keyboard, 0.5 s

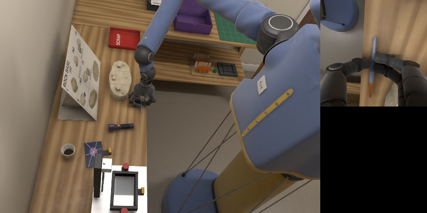R 131 1286 961, 0 100 0, -100 0 -9, 2, tips 0 -14 157, 15 11 159, -15 11 158. Base. Camera 1290, 15 79 59, 98 -18 0

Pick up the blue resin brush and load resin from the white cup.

> d1 r13 x2 thumb 0 5 -1 index 0 -5 -1 middle 0 -4 -1
